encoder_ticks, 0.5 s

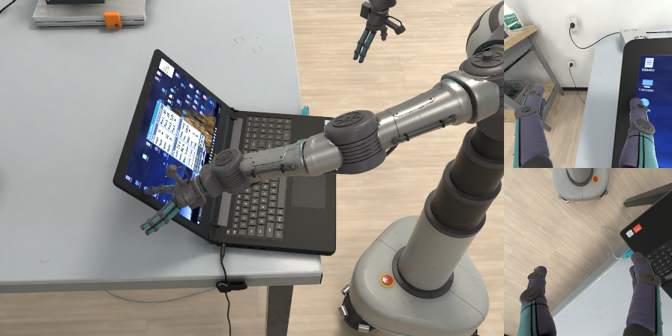R joints 125 -12 40 86 -35 -48 -31, 325 28 191, 0 0 -100, 0 100 0, 83, tips 0 -50 96, 8 49 97, -8 49 97. L joints 68 68 76 39 15 22 4, 366 658 173, 51 77 -38, 76 -61 -23, 83, tips 0 51 96, 8 -49 97, -8 -49 97. Torso joints 379. Camera -141 920 990, 42 -45 -79, -73 -69 0
3472,1906,2498,3031,1649,1506,1695,83,0,-50,96,8,49,97,-8,49,97,2826,2818,2910,2495,2215,2300,2093,83,0,51,96,8,-49,97,-8,-49,97,379

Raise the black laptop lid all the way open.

3472,1906,2498,3031,1649,1505,1696,83,0,-50,96,8,49,97,-8,49,97,2820,2818,2906,2499,2205,2301,2100,83,0,50,96,8,-49,97,-8,-49,97,379
